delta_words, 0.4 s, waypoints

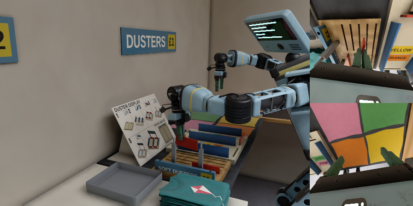R 440 299 1812, 0 100 -1, 47 1 88, 110. L 119 422 1174, 10 99 -10, 67 1 74, 5. Base. Camera 551, 0 21 98, 100 1 0

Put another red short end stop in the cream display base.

R right 0 L right 101 away 55 cw 26 tipright 1 close 5 B500500500
